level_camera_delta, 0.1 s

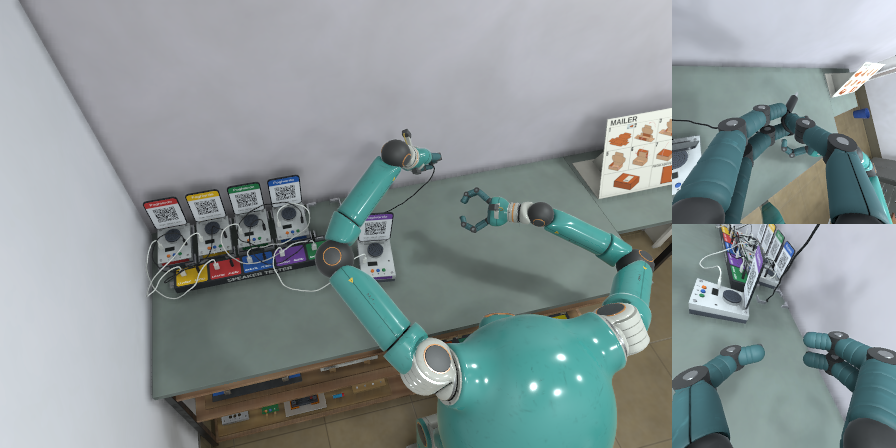R 383 1179 926, -86 35 36, 13 -55 83, 38, tips 0 -28 130, 12 27 131, -12 27 131. L 257 996 954, 51 68 52, 84 -54 -11, 0, tips 0 9 144, 12 -5 147, -12 1 145. Base. Camera 1388, -1 80 59, 100 1 0

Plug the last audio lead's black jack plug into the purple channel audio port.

R497493490493502509500t500500500i500500500m500500500 L477451510511500498500t500493497i500509496m500502499 B500500500
